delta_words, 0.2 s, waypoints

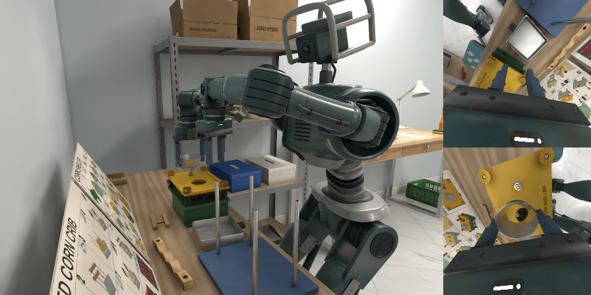R -116 260 980, -1 100 0, 92 1 39, 78. L -23 221 829, 0 100 0, -69 0 -72, 38. Base. Camera 455, 0 22 98, 100 2 0

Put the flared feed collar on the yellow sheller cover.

R right 24 down 15 near 21 ccw 1 close 10 L right 0 B500500500
